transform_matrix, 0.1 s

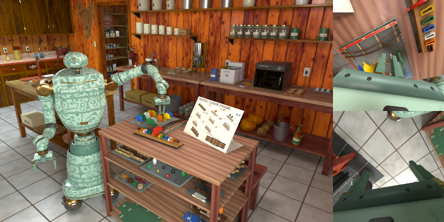R 372 -295 617, 0 0 -100, 0 100 0, 110. L 451 538 945, -10 1 -100, -16 -99 0, 16. Base. Camera 2041 -100 1569, -87 37 -34, 39 92 0
right matrix: -1.000 0.000 -0.001 0.372 0.000 1.000 0.000 -0.295 0.001 0.000 -1.000 0.617; gripper: 0.110
left matrix: 0.982 -0.159 -0.097 0.451 -0.158 -0.987 0.015 0.538 -0.099 0.001 -0.995 0.945; gripper: 0.016
base: 0.000 0.000 0.000

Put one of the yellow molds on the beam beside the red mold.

right matrix: -1.000 0.000 -0.001 0.372 0.000 1.000 -0.001 -0.295 0.001 -0.001 -1.000 0.617
left matrix: 0.986 0.102 -0.134 0.414 0.101 -0.995 -0.014 0.560 -0.135 0.001 -0.991 0.940
